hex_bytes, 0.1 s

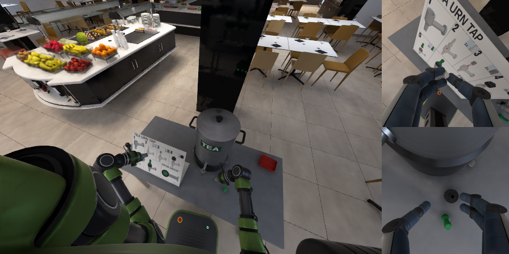R 211 888 280, 7 94 33, 94 -17 28, 55, tips 0 -37 145, 12 35 146, -12 35 146. L -298 712 335, 2 90 43, 94 -16 30, 0, tips 0 10 145, 12 -9 147, -12 -4 145. Base. Camera 991, 0 78 63, 100 0 0

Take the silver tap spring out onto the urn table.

8587676FD82A7CB8058EF8008008008008008008008008007FD7FE7FD800800800FFF800800800800800800800800800800800800
